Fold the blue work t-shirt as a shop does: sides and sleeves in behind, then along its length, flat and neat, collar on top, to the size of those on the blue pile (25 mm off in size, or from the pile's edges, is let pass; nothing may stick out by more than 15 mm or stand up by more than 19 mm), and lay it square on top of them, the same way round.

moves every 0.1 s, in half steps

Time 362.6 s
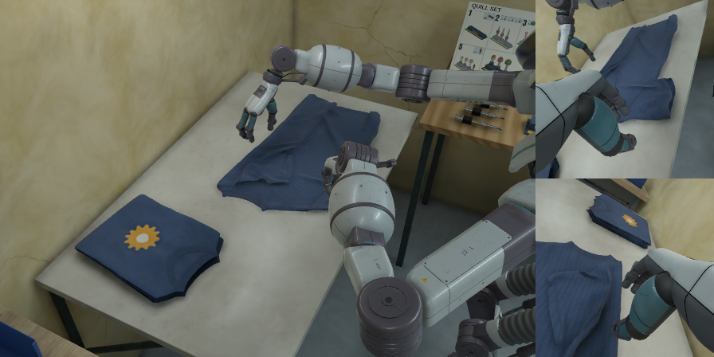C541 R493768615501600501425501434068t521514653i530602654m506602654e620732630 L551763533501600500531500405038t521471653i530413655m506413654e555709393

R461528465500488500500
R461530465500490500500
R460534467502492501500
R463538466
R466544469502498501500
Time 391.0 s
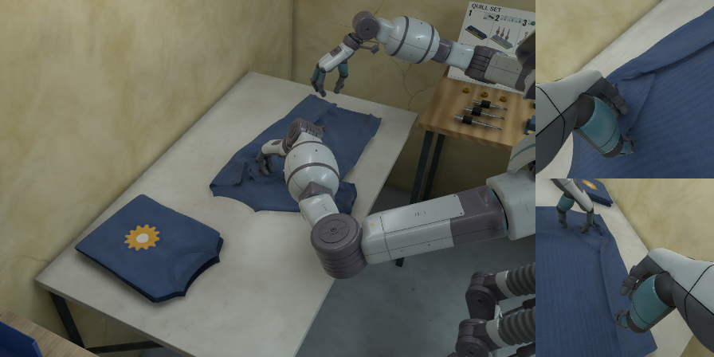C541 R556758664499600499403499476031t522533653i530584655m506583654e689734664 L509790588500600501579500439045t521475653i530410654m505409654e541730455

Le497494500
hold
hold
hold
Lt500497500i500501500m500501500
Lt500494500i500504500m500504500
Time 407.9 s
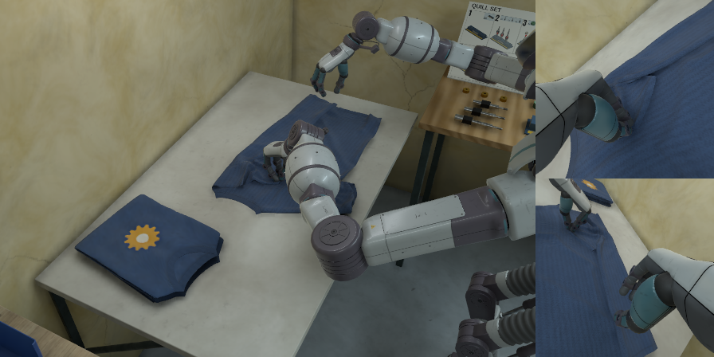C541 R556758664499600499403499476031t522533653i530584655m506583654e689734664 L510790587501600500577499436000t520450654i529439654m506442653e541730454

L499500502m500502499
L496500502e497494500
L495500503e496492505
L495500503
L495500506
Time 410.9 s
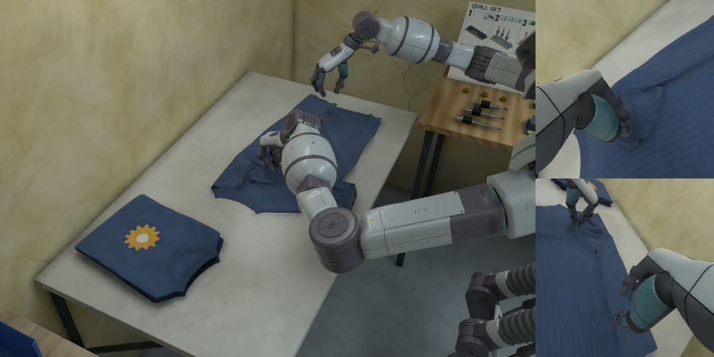C541 R556758664499600499403499476031t522533653i530584655m506583654e689734664 L507782589501600500577499436000t520450653i530439654m506441653e539726456

L500490500t501498500i500497500m500494501
hold
Lt501499499i501497500
L500500500t501498499i501497500
Le497492500
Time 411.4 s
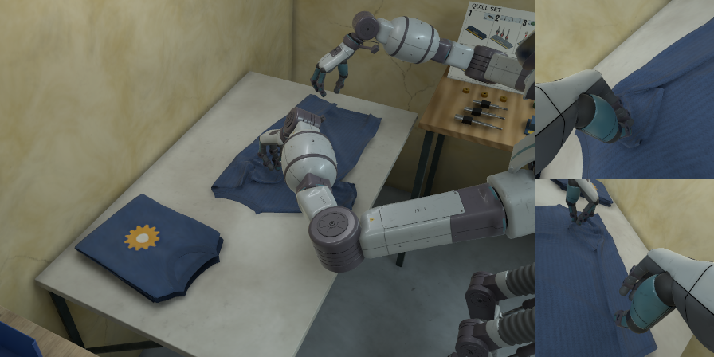C541 R556758664499600499403499476031t522533653i530584655m506583654e689734664 L507781589501600500577499436000t519452654i530438655m506436654e539726456

Lt502496499i500497500m500501500
Li500497500
Li500497500
hold
Lt501497499
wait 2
Lt501496499i501497500
Li501497500
Li501497500
Li500497500
Li500497500
Li500496500
Lt501497499i500496500
Li501496500
Li501496500
Li501497500
Li500497500
hold
Li500496500
Li501496500
Li501496500
Li501496500
Li500496500
Li500496500
Li500496500
Li501496500
Li501496500
Li501496500
Li500496500
Li500496500
Li500496500
Lt501497499i501496500
Li501496500
Li501496500
Li500496500
Li500496500
Li500496500
Li501496500
Li501496500
Li501496500
Li500496500
Li500496500
Li500496500
Li501496500
Li501496500
Li501496500
Li500496500
Lt501497499i500496500
Li500496500
Li501496500
Li501496500
Li501496500
Li500496500
Li500496500
Li500496500
Li501496500
Li501496500
Li501496500
Li500496500
Li500496500
Li500496500
Li501496500
Li501496500
Li501496500
Lt501497499i501496500
Li500496500
Li500496500
Li500496500
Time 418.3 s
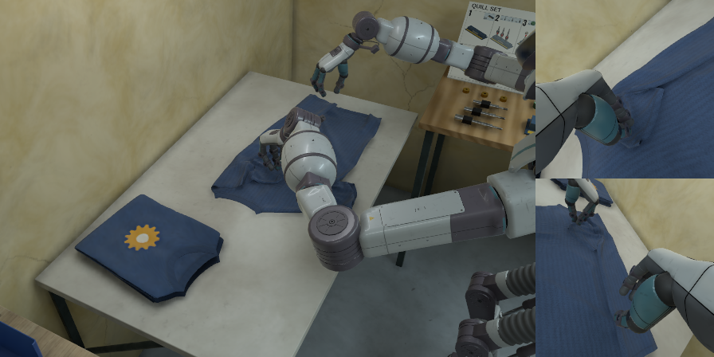C541 R556758664499600499403499476031t522533653i530584655m506583654e689734664 L507781589501600500577499436000t519451653i531439654m506436654e539725456

Li501496500
Li501496500
Li501496500
Li500496500
Li500496500
Li500496500
Li501496500
Li501496500
Li501496500
Li501496500
Li500496500
Li500496500
Rt500498500i500502500m500502500 Li501495501
R494500492500498500500t500494500i500506500m500506500 L496498499500504500500t501501499i501495500m500497500
R489500483500494500500t500491500i500509500m500509500 L491494495500506500500t500508500i501487502m500491500
R479500469500490500500t500489500i500511500m500511500 L483492489502508501500t500512500i501490499m500489500
R471502460500488500500t500489500i500511500m500511500 L479490485502510501500t500510501i500486501m500491500
R463502451500486500500t500488500i500511500m500511500 L474488484500512500500t501504500i499493499
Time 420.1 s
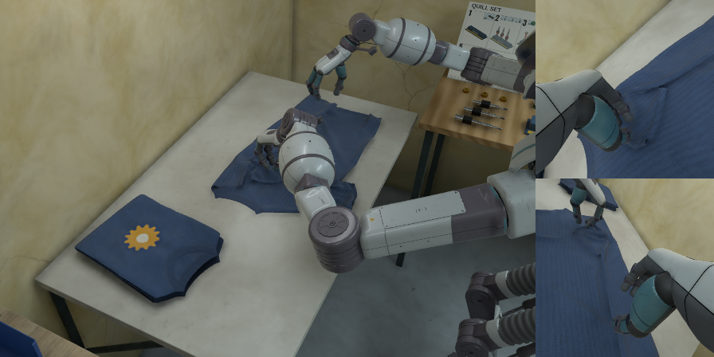C541 R553758659499600499404499471055t521521653i530596655m506596654e684736663 L505779588500600500574500432014t519461653i532427655m506426654e539724454

R458504444500482500500t500488500i500511500m500511500 L470486483500514500500i499496500
R456504440500482500500t500490500i500509500m500509500 L470486483500516500500t501499500
R458506438500482500500m500506500 L470486483500516500500i499501500
R458506438500482500500 L472486484500516500500
R459508440500482500500e449504483 L470490486500516500500
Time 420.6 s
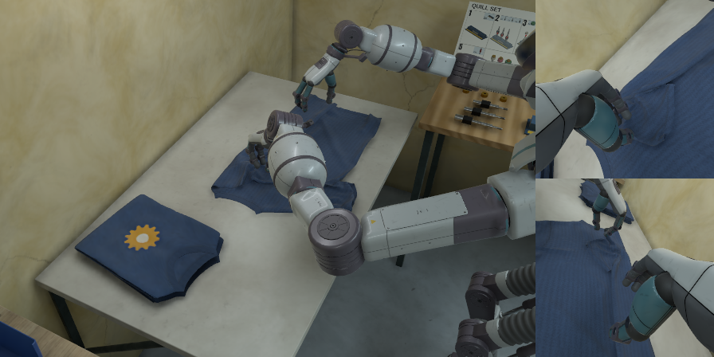C541 R542760644500600499410499456080t521508653i530608655m506608654e671739659 L497776584500600500564500423017t520461653i530423655m506424654e538721450

R459510440500482500500 L470492486500516500500
R458508441500482500500 L471492488502516501500t501499501i500501500
R459510440500482500500 L472494490500514500500
R459510440500482500500 L472496492500514500500
R461510438500482500500 L472498492500516500500e497490500
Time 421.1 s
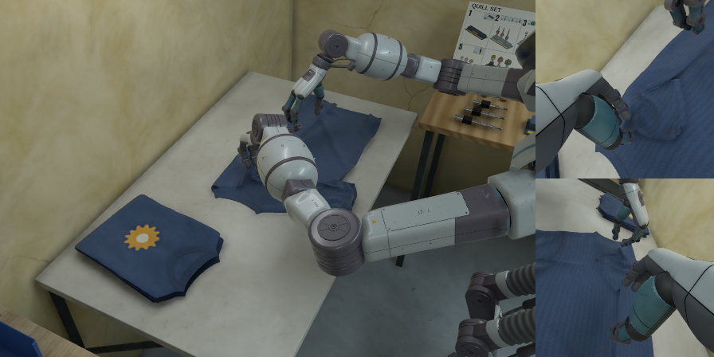C541 R532762629500600499418500443080t521508653i530608655m506608654e658740653 L490774581500600500553500415015t521460654i530424655m506424654e538719448

R459510440500482500500 L474498494502516501500e497490500
R460512435500484500500 L473498495500518500500
R459512434502486501500 L471500497500518500500
R457512430502488501500 L469502500500518500500
R455514429499488502500 L469504500500518500500
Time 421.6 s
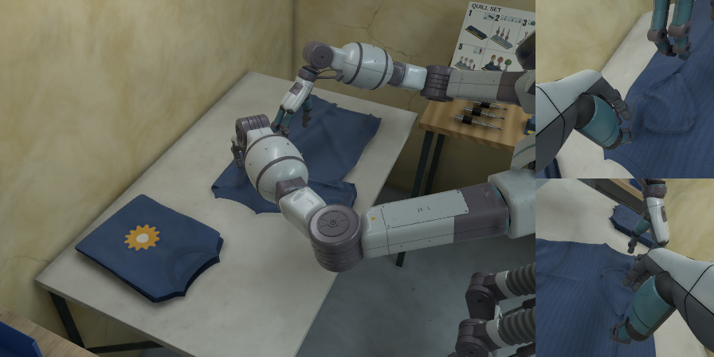C541 R522765613500600500427500432080t521508653i530608655m506608654e645742646 L483774580500600500540500408015t521460654i530424655m506424654e537718451

R455516429499488502500 L466502500500520500500
R455518429500488500500e448500462 L466502500500520500500
R457518430500486500500e448498462 L467502501500518500500
R460520432500486500500e451500462 L470504501500518500500
R463524438500488500500e457504461 L473506501500518500500
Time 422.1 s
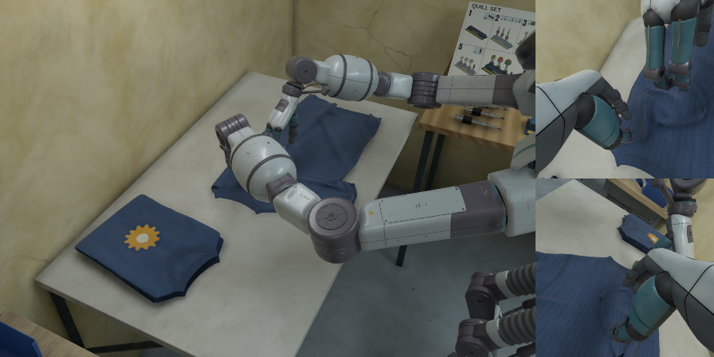C541 R511769595500600499435500424080t521508653i530608655m506608654e631742636 L475775580500600500524500403015t521460654i530424655m506424654e537719457

R465526442500488500500 L477506502500520500500
R469526450500488503500 L480504502500518500500
R475532458500488503500 L486508504500518500500
R479538469500490500500 L489512504502514501500
R484544476500492500500 L495520503499510502500
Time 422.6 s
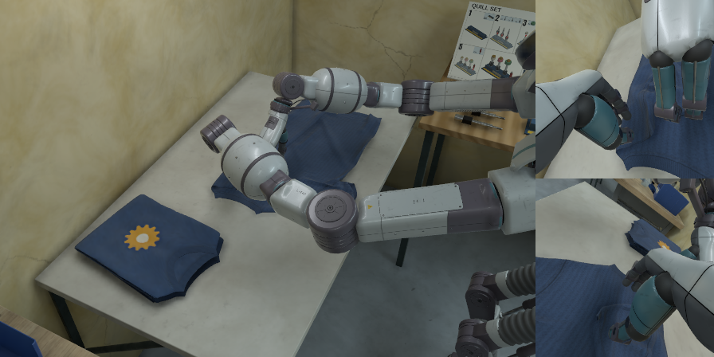C541 R503777584500600499443499418080t521508653i530608655m506608654e623744627 L471777581501600501508501400015t521460654i530424655m506424654e538720465

R489550483 L494528500
R492552488 L497534500
R495544493 L500530500
R497530497 L500522500e503504500
R500514497 L500510500
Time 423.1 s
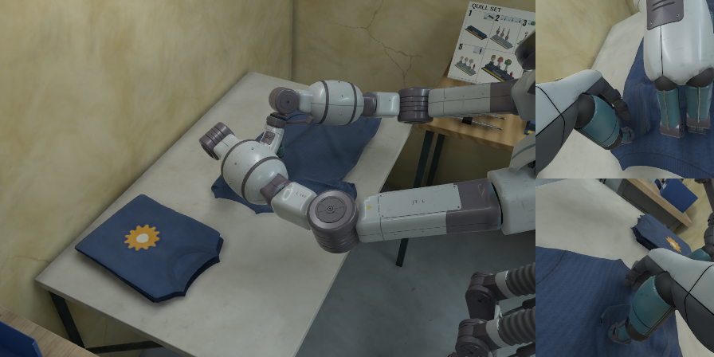C541 R501788581500600499444499417080t521508653i530608655m506608654e622748622 L470784581500600500506500400015t521460654i530424655m506424654e539723467

hold
hold
hold
hold
R500504500
R500506500
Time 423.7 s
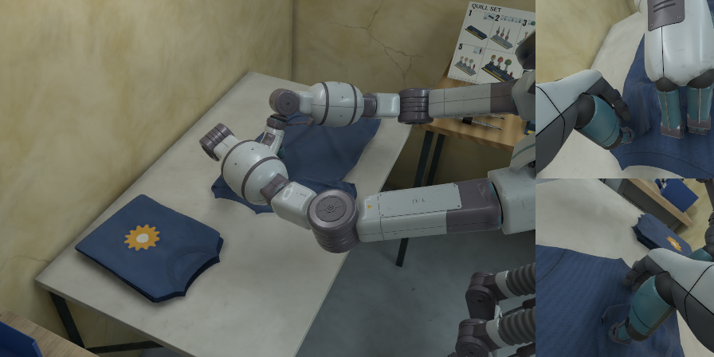C541 R501789581500600499444499417080t521508653i530608655m506608654e622748622 L470784581500600500506500400015t521460654i530424655m506424654e539723467

R500510500
R500510500
R500510500
R500510500
R500510500
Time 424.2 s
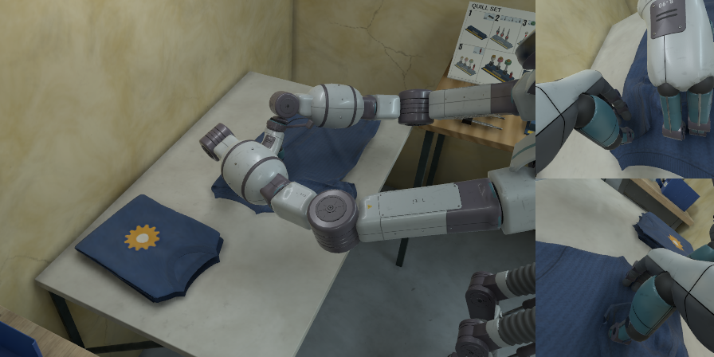C541 R501791581500600499444499417080t521507653i530608655m506608654e622749622 L470784581500600500506500400015t521460654i530424655m506424654e539723467

R500512500
hold
L499502502
hold
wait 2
L499502502
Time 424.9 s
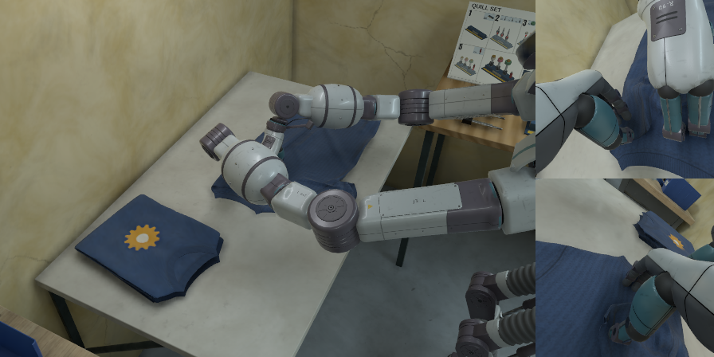C541 R501791580500600500444500417081t521507653i530608655m506608654e622749621 L470784581500600500506500400015t521460654i530424655m506424654e539723468

L497506500
L497510500
Ri499501500 L497514500
R500512503 L499518502
Rm500501501 L499520502
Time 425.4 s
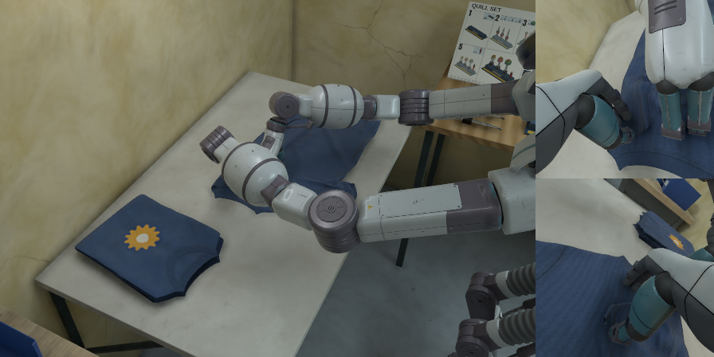C541 R501791581500600500444500417081t521507653i529609655m506608654e622749621 L470787581500600500506500400015t521460654i530424655m506424654e539724468

R500510503 L497518500
Rt501501501 L496516502
L496514502
Ri501500500 L499510502
hold
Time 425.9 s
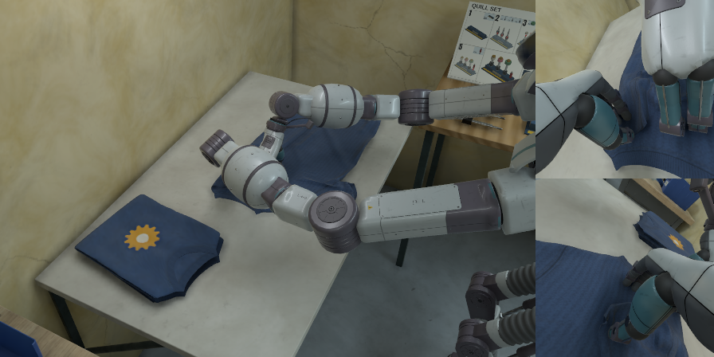C541 R501791581500600500444500417081t522508654i530609655m506609655e622749621 L470790581500600500506500400015t521460654i530424655m506424654e540725469

Rt500501500i500499500m500499500
Rt500505500i500497500m500498499
Rt500509500i500494500m500496499
hold
Rt500507500
Rm500498500
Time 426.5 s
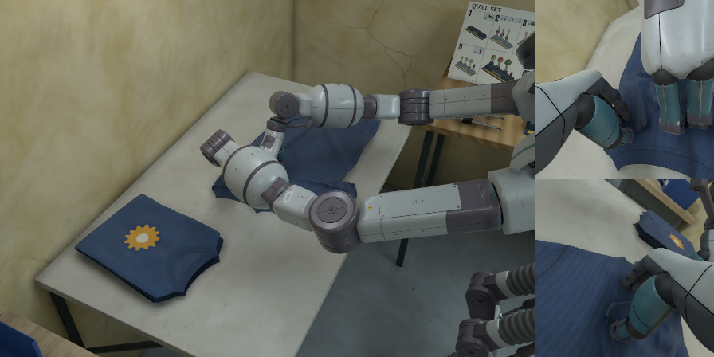C541 R502791581500600500444500417073t521511654i530603655m506605654e622749622 L470790581500600500506500400015t521460654i530424655m506424654e540725469

Rt500503500 L497504500
hold
Rt500502500
Rt500502500i500501500
hold
Rt500501500
L497502500
L494504500
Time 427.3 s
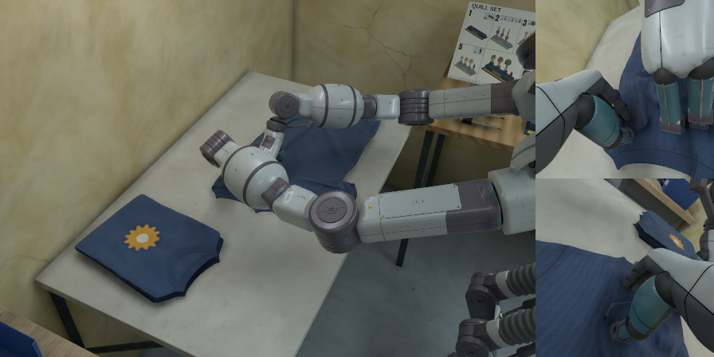C541 R501791581500600500444500417073t521511653i530604655m506604654e622749621 L469790581500600500506500400015t521460654i530424655m506424654e540726470

L493504502
L492504504
L491502505
L486504504
L483504504
